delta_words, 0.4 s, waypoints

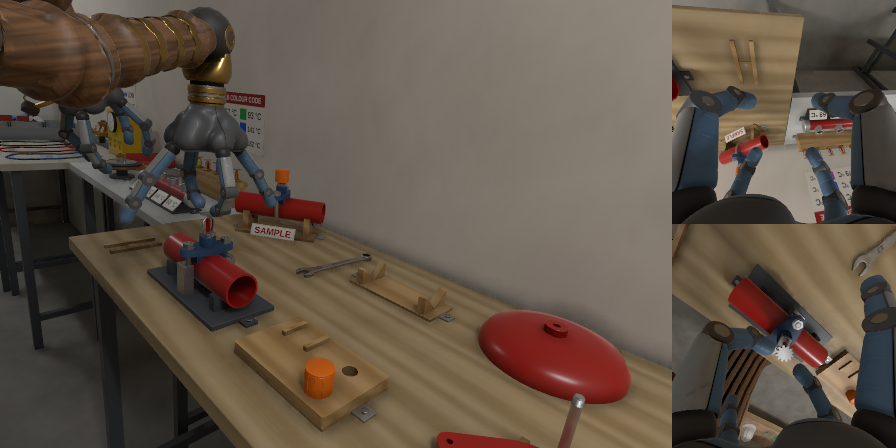R -208 202 688, 0 100 0, 66 0 -75, 40, tips 0 -30 164, 130 0 170, 3 29 163, -130 0 170. L -482 152 925, 18 91 38, -98 19 0, 110, tips 0 65 179, 64 0 179, 0 -65 179, -65 0 178. Base. Camera 1238, 3 29 96, 100 -9 0

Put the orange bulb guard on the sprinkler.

R up 11 tipaway 0 open 10t500495501i515500489m499506501r485500489 L right 0 tipaway 0 open 1t500500500i500500500m500500500r500500500 B500500500
